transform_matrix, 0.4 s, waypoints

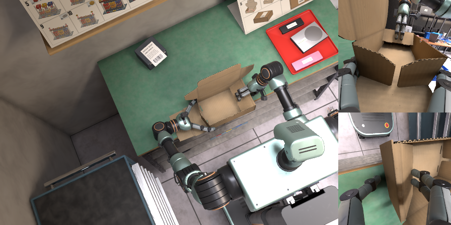R 436 -109 862, 3 41 -91, 9 91 41, 65, tips 0 -39 146, 12 43 147, -12 43 146. L 451 100 849, 0 -98 -19, -100 -2 8, 126, tips 0 89 136, 12 -81 143, -12 -82 142. Base. Camera -18 260 2571, 30 0 -95, -41 -90 -13
right matrix: -0.996 0.088 0.034 0.436 0.095 0.908 0.408 -0.109 0.005 0.409 -0.912 0.862; gripper: 0.065; thumb: 0.000 -0.039 0.146; index: 0.012 0.043 0.147; middle: -0.012 0.043 0.146
left matrix: 0.085 -0.996 0.001 0.451 -0.194 -0.017 -0.981 0.100 0.977 0.083 -0.195 0.849; gripper: 0.126; thumb: 0.000 0.089 0.136; index: 0.012 -0.081 0.143; middle: -0.012 -0.082 0.142
base: 0.000 0.000 0.000

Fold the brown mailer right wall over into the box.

right matrix: -0.996 0.080 0.030 0.440 0.085 0.909 0.408 -0.104 0.005 0.409 -0.912 0.861; gripper: 0.049; thumb: 0.000 -0.033 0.145; index: 0.012 0.033 0.146; middle: -0.012 0.034 0.145
left matrix: 0.088 -0.996 -0.002 0.451 -0.194 -0.015 -0.981 0.099 0.977 0.087 -0.195 0.849; thumb: 0.000 0.087 0.137; index: 0.012 -0.077 0.144; middle: -0.012 -0.080 0.143
